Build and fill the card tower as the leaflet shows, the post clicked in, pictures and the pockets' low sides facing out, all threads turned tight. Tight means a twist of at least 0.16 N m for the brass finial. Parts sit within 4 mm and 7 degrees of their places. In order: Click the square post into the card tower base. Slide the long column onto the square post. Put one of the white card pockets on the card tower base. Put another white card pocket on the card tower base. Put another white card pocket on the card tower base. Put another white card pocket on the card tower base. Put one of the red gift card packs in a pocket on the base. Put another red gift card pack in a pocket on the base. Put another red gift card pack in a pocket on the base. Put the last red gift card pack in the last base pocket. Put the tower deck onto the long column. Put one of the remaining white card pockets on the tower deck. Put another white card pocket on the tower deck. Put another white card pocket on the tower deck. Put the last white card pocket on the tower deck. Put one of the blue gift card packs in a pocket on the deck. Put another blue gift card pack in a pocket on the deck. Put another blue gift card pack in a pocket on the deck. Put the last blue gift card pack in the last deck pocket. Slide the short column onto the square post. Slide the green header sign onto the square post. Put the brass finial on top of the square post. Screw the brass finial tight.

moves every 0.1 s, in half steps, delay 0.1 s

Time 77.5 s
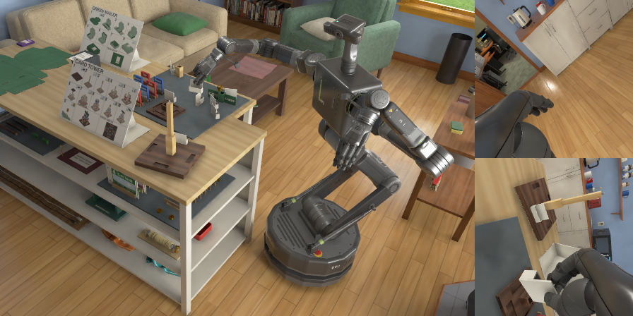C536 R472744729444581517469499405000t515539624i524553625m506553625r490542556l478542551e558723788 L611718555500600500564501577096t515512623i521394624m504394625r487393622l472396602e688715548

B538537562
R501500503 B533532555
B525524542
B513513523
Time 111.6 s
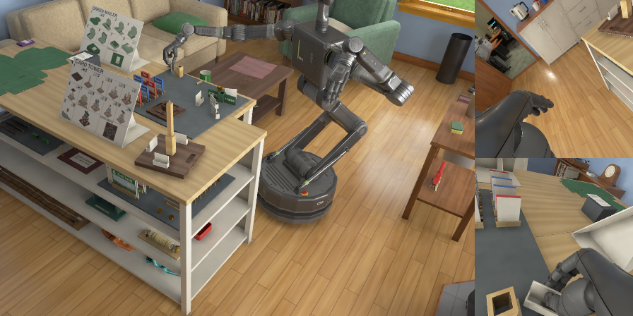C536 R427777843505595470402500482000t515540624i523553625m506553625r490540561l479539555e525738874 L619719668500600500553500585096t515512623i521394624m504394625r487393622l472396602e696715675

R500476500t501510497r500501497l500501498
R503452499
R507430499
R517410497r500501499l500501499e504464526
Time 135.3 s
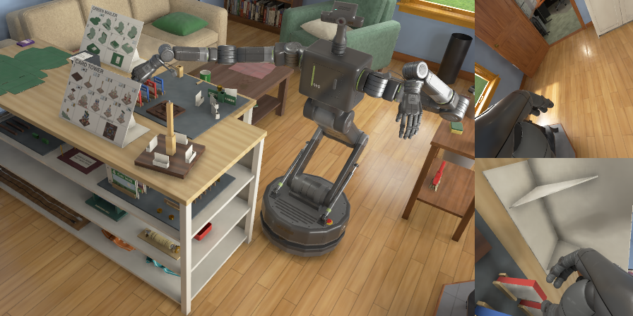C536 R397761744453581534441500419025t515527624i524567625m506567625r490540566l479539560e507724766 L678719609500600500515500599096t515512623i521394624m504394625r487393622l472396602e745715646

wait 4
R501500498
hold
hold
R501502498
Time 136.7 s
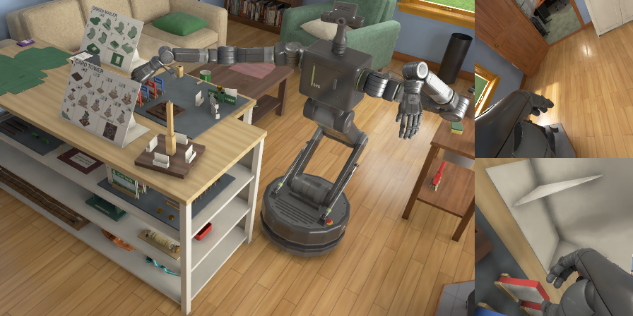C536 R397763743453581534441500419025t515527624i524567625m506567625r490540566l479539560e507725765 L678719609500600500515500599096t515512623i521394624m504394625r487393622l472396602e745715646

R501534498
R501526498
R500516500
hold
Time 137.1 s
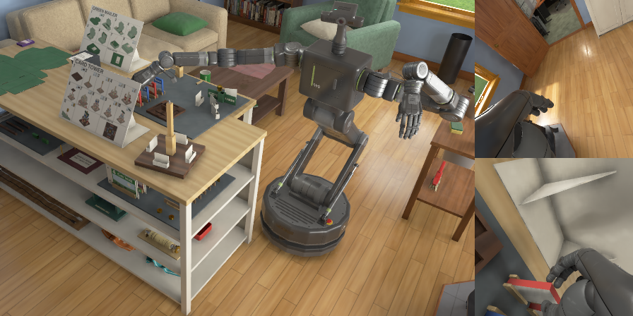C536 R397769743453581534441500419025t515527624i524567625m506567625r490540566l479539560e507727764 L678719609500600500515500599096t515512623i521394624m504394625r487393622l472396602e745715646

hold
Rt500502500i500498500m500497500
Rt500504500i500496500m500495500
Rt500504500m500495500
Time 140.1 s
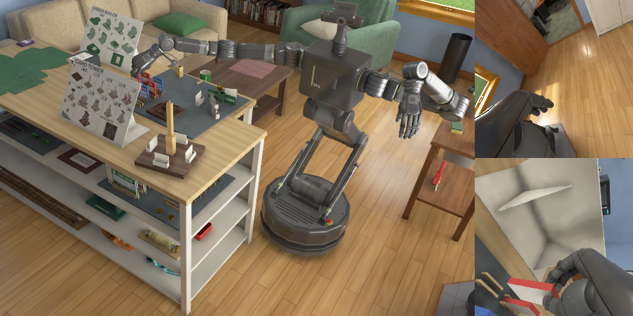C536 R398743743452581534441500419007t515534625i524557625m506556626r490542556l478542551e506717767 L678719609500600500515500599096t515512623i521394624m504394625r487393622l472396602e745715646

R548392496
R563398496
R575408495
R588422496
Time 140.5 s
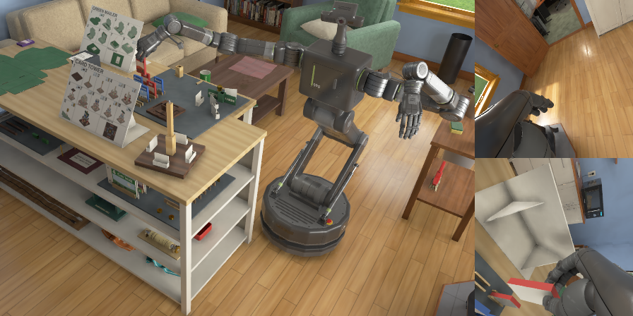C536 R407721742452581534441500419007t515534625i524557625m506556626r490542556l478542551e507712773 L678719609500600500515500599096t515512623i521394624m504394625r487393622l472396602e745715646

R599436495
R609450493
R613462493
R612474492
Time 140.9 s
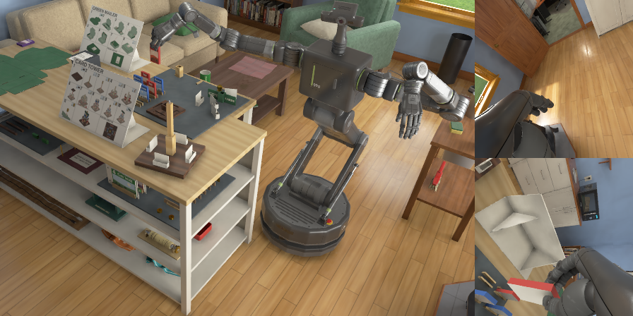C536 R426707742452581534441499419007t515534625i524557625m506556626r490542556l478542551e510712785 L678719609500600500515500599096t515512623i521394624m504394625r487393622l472396602e745715646

R604486493
R587494492
R564500494501498498500
R539502496
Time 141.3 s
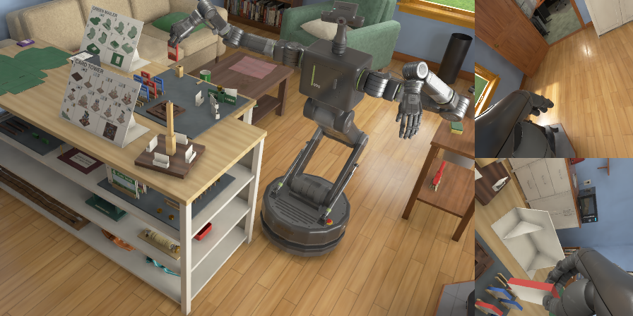C536 R446703741452581534441499419007t515534625i524557625m506556626r490542556l478542551e514712794 L678719609500600500515500599096t515512623i521394624m504394625r487393622l472396602e745715646

Rt500512496m500492496r500501499
hold
hold
hold
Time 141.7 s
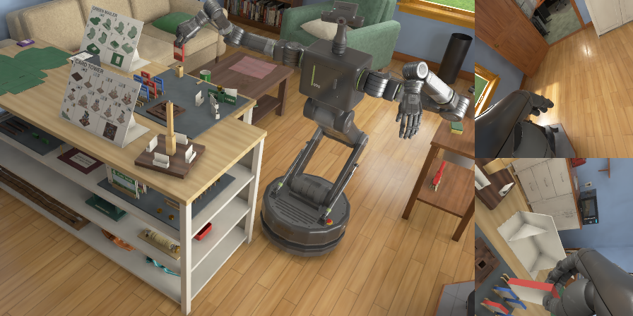C536 R452703740452581534442500419007t515534624i524557625m506556625r490542556l478542551e515712796 L678719609500600500515500599096t515512623i521394624m504394625r487393622l472396602e745715646

B501501501
B506507505
B516517514
R502502492 B527529523
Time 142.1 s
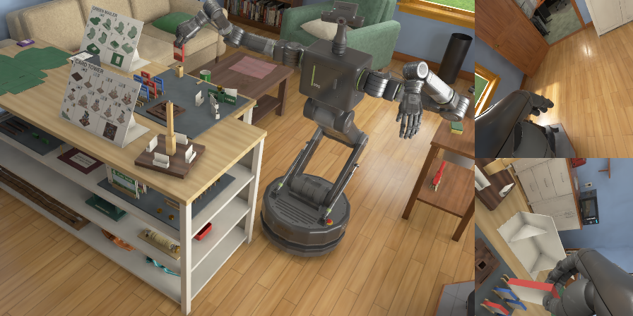C536 R451703739452581534442500418007t515534624i524557625m507556625r490543556l478542551e515712794 L678718609500600500514500599096t515512623i521394624m504394625r487393622l472396602e746715645

B535538530
B537542532
B535539530
B528531524
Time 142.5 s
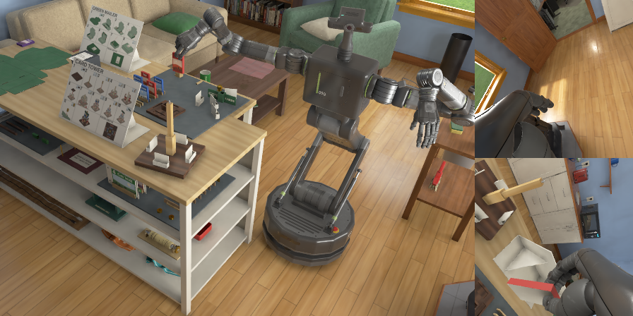C536 R455703704449581530449500414007t515534624i524557625m507556625r490543556l478542551e514712765 L691719593500600500506500600096t515512623i521394624m504394625r487393622l472396602e756715635

B519520516
hold
hold
hold
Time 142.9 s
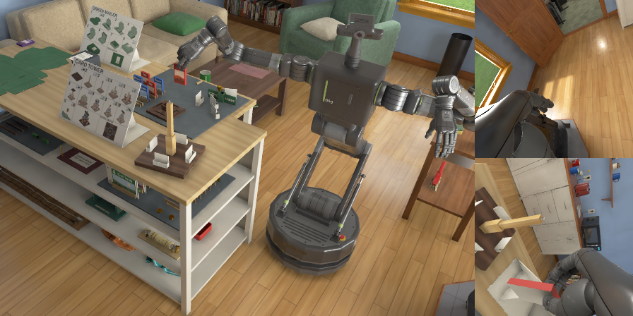C536 R459703682448581528453501412007t515534624i524557625m507556625r490543556l478542551e514712747 L700719582499600501501499600096t515512623i521394624m504394625r487393622l472396602e762715629

Ri499496499
hold
hold
hold
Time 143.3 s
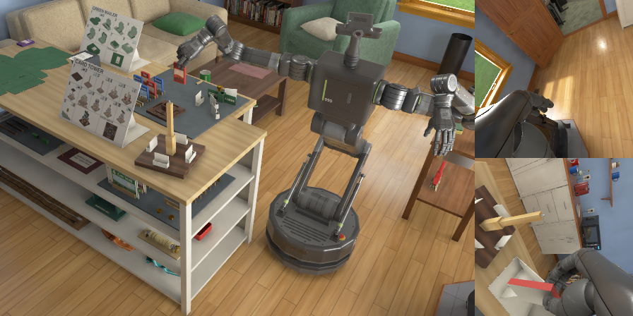C536 R458703684448581528453500412007t515534624i524557625m507556625r490543556l478542551e514712748 L699719584500600500501500600096t515512623i521394624m504394625r487393622l472396602e762715629

hold
R489506486
R474508470502498501500
R455514449504496502500
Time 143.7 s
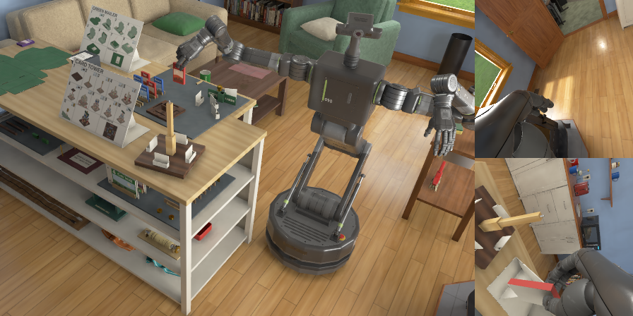C536 R457703683448581528453500412007t515534624i524557625m507556625r490543556l478542551e514712747 L700719584500600500501500600096t515512623i521394624m504394625r487393622l472396602e762715629

R443518432504496502500
R435522415505496503500
R432524403505494503500
R438524396507494503500
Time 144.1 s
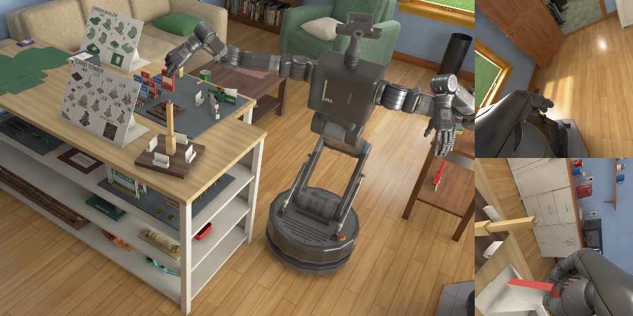C536 R445706669447580529456503410007t515534624i524557625m507556625r490543556l478542551e510713733 L699719584500600500501500600096t515512623i521394624m504394625r487393622l472396602e762715629

R444524393507494503500
R457524388506494505500
R472524384505492504500
R497524382505492504500e518478403
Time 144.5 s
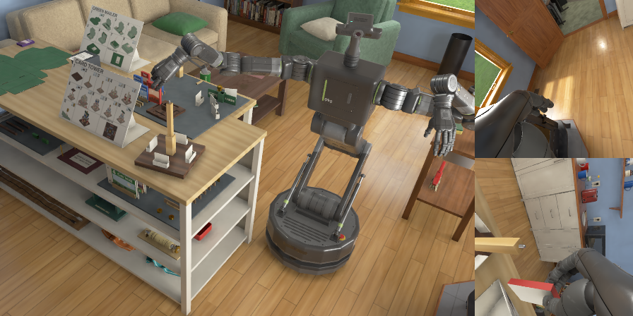C536 R435711647445578530459507409007t515534624i524557625m507556625r490543556l478542551e510711710 L699719584500600500501500600096t515512623i521394624m504394625r487393622l472396602e762715629

R516524384505494504500
R531534389505494504500
R538550399503494503500
R537574416504496502500
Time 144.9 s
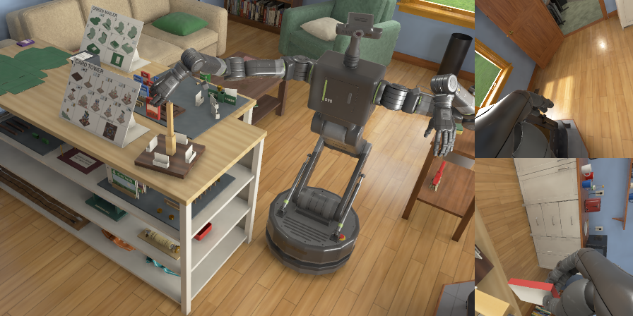C536 R438717625442575531463509407007t515534624i524557625m507556625r490543556l478542551e514708692 L700719584500600500501500600096t515512623i521394624m504394625r487393622l472396602e762715629

R531594433504496502500
R522610453
R516616465
R509610480
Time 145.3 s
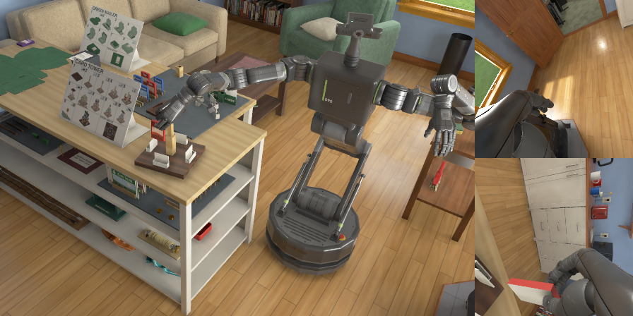C536 R444735612441574531465511407007t515534624i524557625m507556625r490543556l478542551e517715684 L700719584500600500501500600096t515512623i521394624m504394625r487393622l472396602e762715629

R505600489
R502578496500498500500
R501554498
R500528500
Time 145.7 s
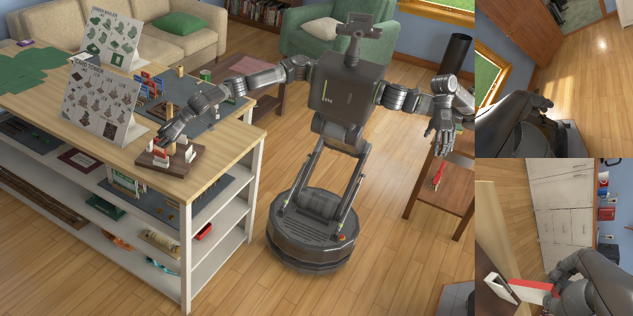C536 R445753610440574531466511407007t515534624i524557625m507556625r490543556l478542551e517725685 L699719584500600500501500600096t515512623i521394624m504394625r487393622l472396602e762715629

hold
hold
Rt500511497m499492496
hold
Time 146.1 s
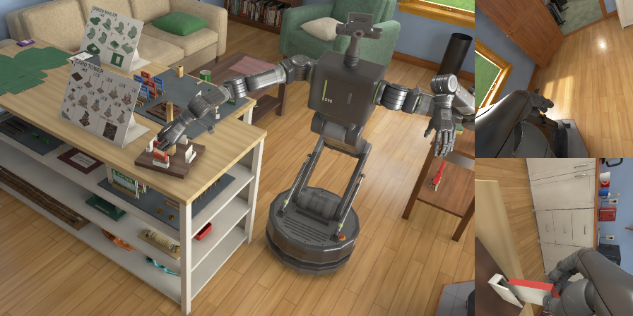C536 R445755610440574531466511407007t515534624i524557625m507556625r490543556l478542551e517727685 L699719584500600500501500600096t515512623i521394624m504394625r487393622l472396602e762715629

hold
hold
R501502503
hold
hold
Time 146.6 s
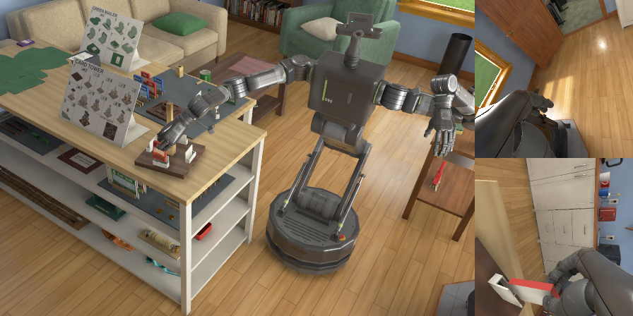C536 R445755610440574530466511407008t515534625i524557625m506556625r490543556l478542551e517727685 L699719584500600500501500600096t515512623i521394624m504394625r487393622l472396602e762715629

R499500502
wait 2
R501504503
R502506505
R502510510503498499500
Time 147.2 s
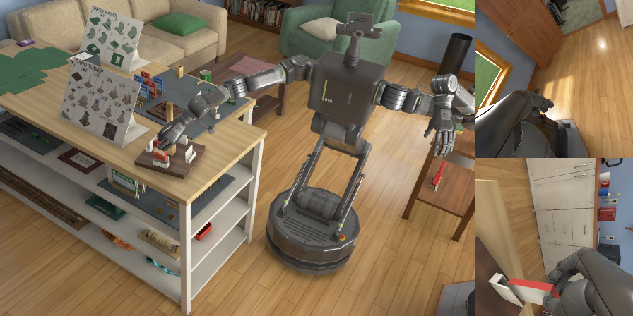C536 R445756610440574530466511407008t515534625i524557625m506556625r490543556l478542551e517727686 L699719584500600500501500600096t515512623i521394624m504394625r487393622l472396602e762715629

R502510510
R503512508
R503512503e496500509
R500514504
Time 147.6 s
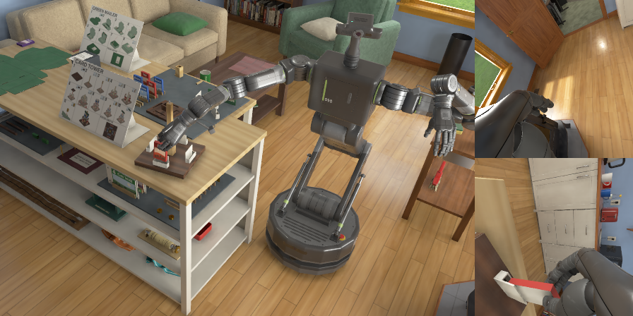C536 R446757612440574531467512406008t515534625i524557625m506556625r490543556l478542551e517728688 L699719584500600500501500600096t515512623i521394624m504394625r487393622l472396602e762715629

R501514503
R502514501
R504510500498500499500
R507506499496500498500
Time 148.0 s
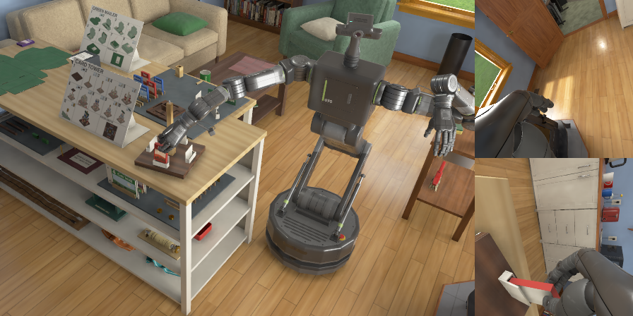C536 R446760612440574531467512406008t515534625i524557625m506556625r490543556l478542551e516729689 L699719584500600500501500600096t515512623i521394624m504394625r487393622l472396602e762715629

R503504503494500495500
R497506507490498493500
R493508510488498492500
R493510510489500495500
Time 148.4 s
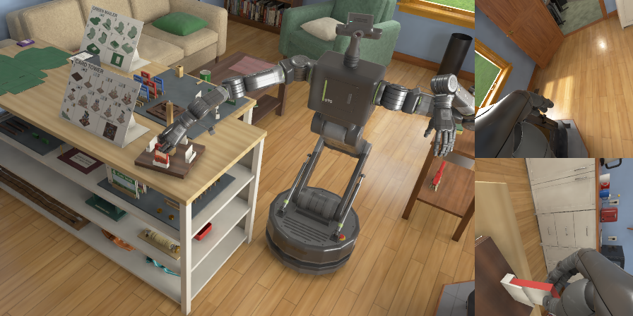C536 R446761613443577526468508406008t515534625i524557625m506556625r490543556l478542551e516730691 L699719584500600500501500600096t515512623i521394624m504394625r487393622l472396602e762715629

R494510508491500496500
R494510504493500497500
R494512504495500497500
R497514503
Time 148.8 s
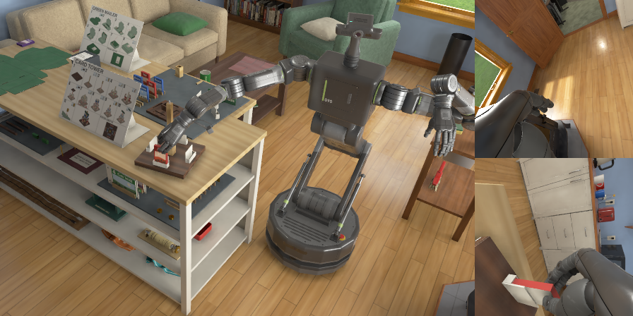C536 R445762614445581522468504405008t515534625i524557625m506556625r490543556l478542551e515731694 L699719584500600500501500600096t515512623i521394624m504394625r487393622l472396602e762715629

R498514504
R500512500
R500508500
hold
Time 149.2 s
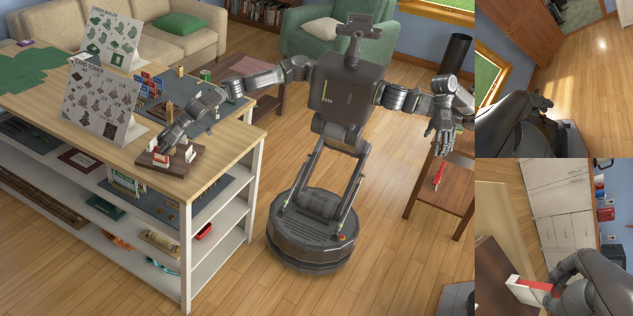C536 R445765614445581521468503405008t515534625i524557625m506556625r490543556l478542551e515732694 L699719584500600500501500600096t515512623i521394624m504394625r487393622l472396602e762715629

hold
Rt500508498i500497499m500494497
Rt500502499i500499499m500498499
Rt500499500i500501500m500501500
Rt500499500i500502500m500502500
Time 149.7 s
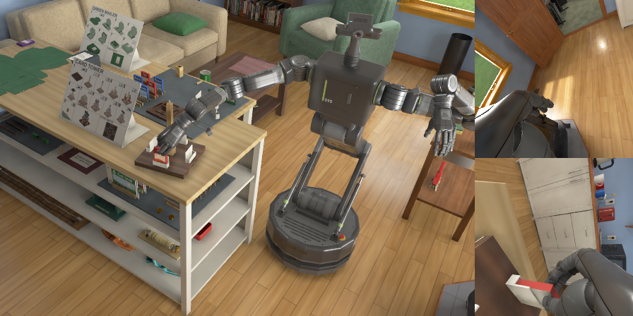C536 R445765614445581521468503405008t515533625i524557625m507556625r490543556l478542551e515732694 L699719584500600500501500600096t515512623i521394624m504394625r487393622l472396602e762715629

Rt500499500i500502500m500502500
R499502502t500498500i500503500m500502500
Rt500495500i500506500m500506500r500499502l500499501
Rt500497500m500506500r500499504l500498504
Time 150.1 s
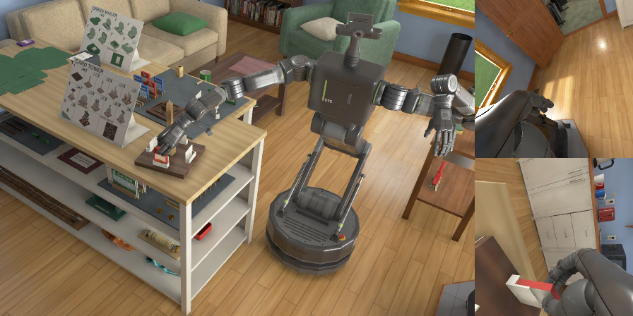C536 R445765614445581521468503405012t515532625i524559625m507558625r490543556l478542551e515732694 L699719584500600500501500600096t515512623i521394624m504394625r487393622l472396602e762715629

R500502500r500498507l501497504
Rl501499505
R503498499r500500502
R510488498r500500502l500500503
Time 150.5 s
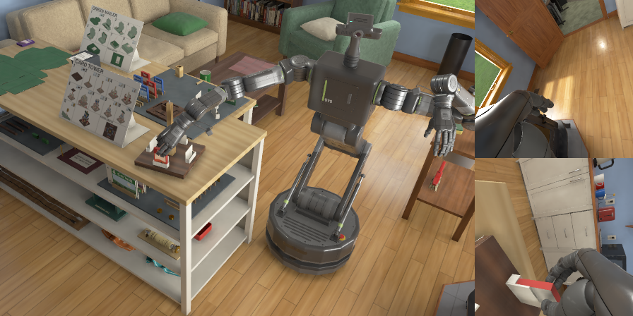C536 R444765614445581521468503405021t515528625i524565625m507564625r490540562l478539555e515732694 L699719584500600500501500600096t515512623i521394624m504394625r487393622l472396602e762715629

R521476497r500500502
R543472502t500501500r500499503l500500502
R565474512t500499500i500502500m500502500r500500502
R585484526501500498500l501500501
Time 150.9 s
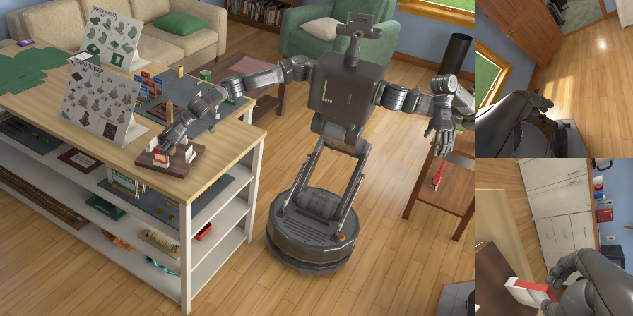C536 R447762613445581521468503405021t515528625i524565625m507565625r490540564l478539558e514732696 L699719584500600500501500600096t515512623i521394624m504394625r487393622l472396602e762715629

R592490534
R590498535
R576502531e494500546
R557504524
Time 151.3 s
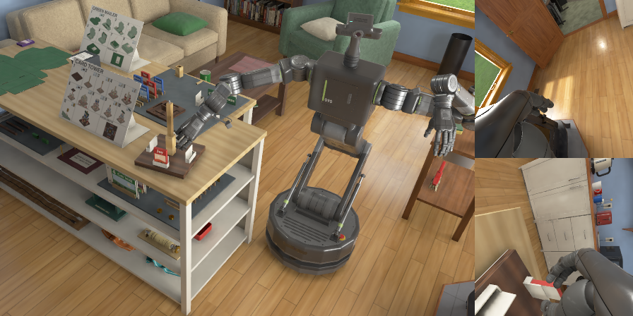C536 R466758619445581521468503405024t515527625i524567625m507566625r490540566l479539559e512734707 L700719584500600500501500600096t515512623i521394624m504394625r487393622l472396602e762715629

R538502518
R520504509
hold
hold
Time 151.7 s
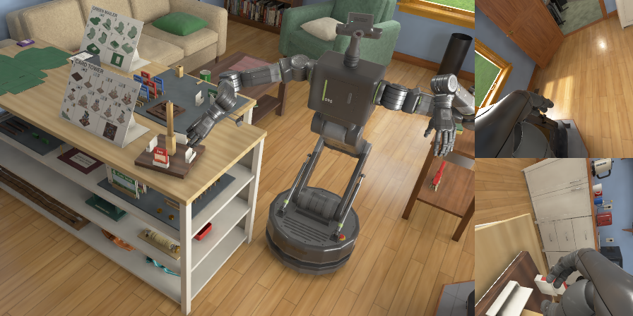C536 R474758623445581521468503405024t515527625i524567625m507567625r490540566l479539559e512734712 L700719584500600500501500600096t515512623i521394624m504394625r487393622l472396602e762715629

hold
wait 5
B499499500
B494496502
B484490505
